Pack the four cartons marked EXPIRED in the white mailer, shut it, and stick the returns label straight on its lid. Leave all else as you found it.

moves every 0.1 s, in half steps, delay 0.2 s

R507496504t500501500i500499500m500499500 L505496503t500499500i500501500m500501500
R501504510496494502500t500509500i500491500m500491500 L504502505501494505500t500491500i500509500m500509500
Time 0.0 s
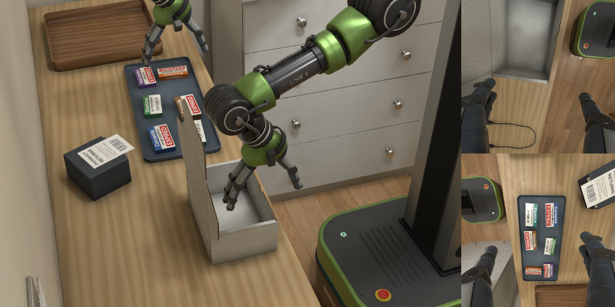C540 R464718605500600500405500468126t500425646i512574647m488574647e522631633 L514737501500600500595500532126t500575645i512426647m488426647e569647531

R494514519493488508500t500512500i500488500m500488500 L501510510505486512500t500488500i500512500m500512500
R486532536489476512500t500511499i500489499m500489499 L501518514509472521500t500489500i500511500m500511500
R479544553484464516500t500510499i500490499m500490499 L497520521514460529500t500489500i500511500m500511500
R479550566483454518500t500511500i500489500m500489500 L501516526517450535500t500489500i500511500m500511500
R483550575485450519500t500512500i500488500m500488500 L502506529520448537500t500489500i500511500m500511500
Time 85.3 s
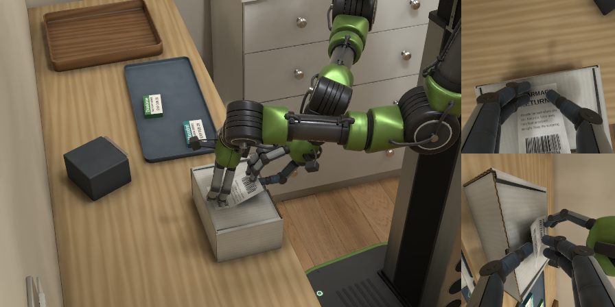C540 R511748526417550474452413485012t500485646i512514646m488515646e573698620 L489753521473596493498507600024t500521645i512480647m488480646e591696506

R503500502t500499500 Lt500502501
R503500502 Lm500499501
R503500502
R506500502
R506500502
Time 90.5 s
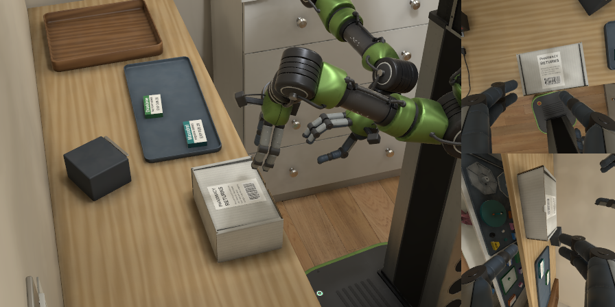C540 R546748551413543474459410488064t500459646i512540646m488540646e555692641 L512721515473596492497507600065t500542645i512460647m488460647e608699506

hold
hold
hold
hold
hold
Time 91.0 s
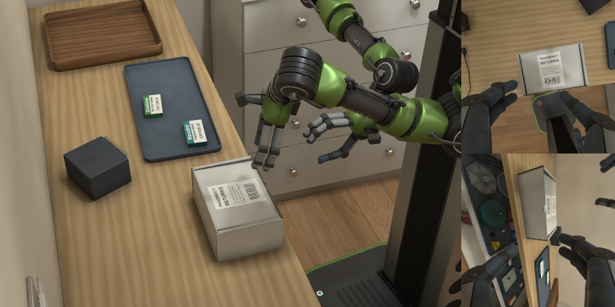C540 R547748551413543474459410488064t500459646i512540646m488540646e555692640 L513721515473596492497507600065t500542645i512460647m488460647e608699506

hold
hold
hold
hold
hold
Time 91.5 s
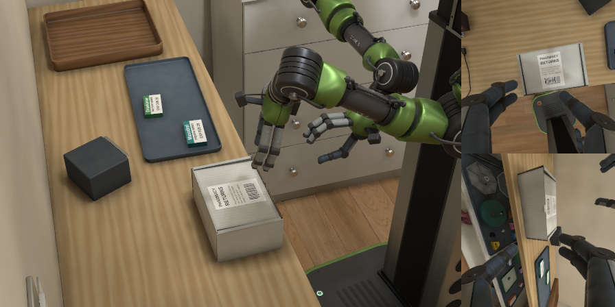C540 R547748551413543474459410488064t500459646i512540646m488540646e555692640 L513721515473596492497507600065t500542645i512460647m488460647e608699506

done
